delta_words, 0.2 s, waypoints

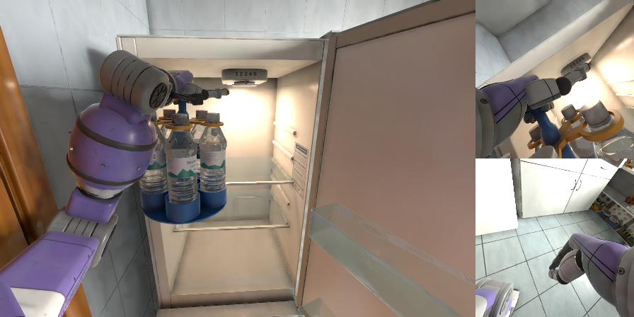R 254 875 -116, -28 96 1, 70 20 68, 0, tips 15 40 123, 18 51 125, 7 44 68, -10 41 60. L -119 21 517, 5 63 78, -4 78 -63, 5, tips 107 -50 64, 19 -33 71, 4 -106 125, -9 -27 62. Base. Head 32 17. Camera 1481, 0 30 96, 100 0 0

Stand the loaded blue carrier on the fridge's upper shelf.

R near 1 tipaway 0 open 1t501502500i500497499m500500500r500500500 L right 23 up 3 near 1 tipnear 5 tipleft 1 open 1t500500500i499498500m500501500r500497496 B500500500
